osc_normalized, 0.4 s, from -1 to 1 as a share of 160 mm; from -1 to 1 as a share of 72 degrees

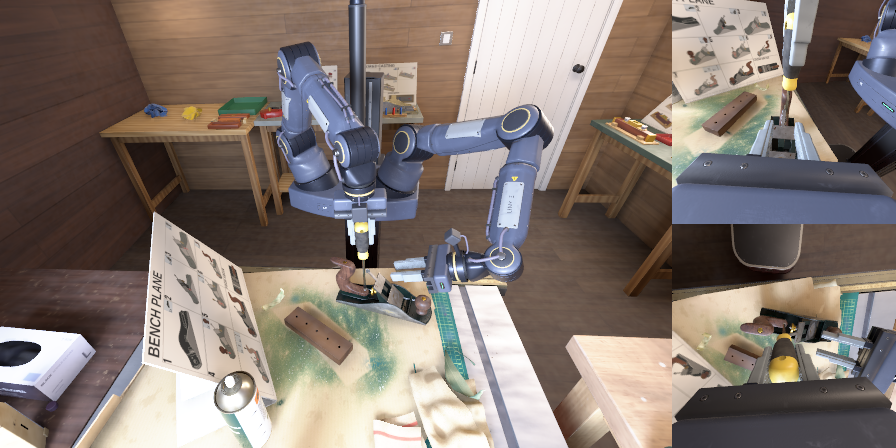R 485 107 211, 0 5 -100, -16 99 5, 32. L 499 197 136, -10 -92 -37, -99 10 0, 30. Base. Camera 1038 204 670, -77 -22 -59, -24 97 -5

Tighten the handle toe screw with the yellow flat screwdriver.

[-0.006, -0.012, -0.007, -0.001, 0.004, -0.094, 0.99, 0.000, 0.000, 0.000, 0.000, 0.000, 0.000, 0.45, 0.000, 0.000, 0.000]
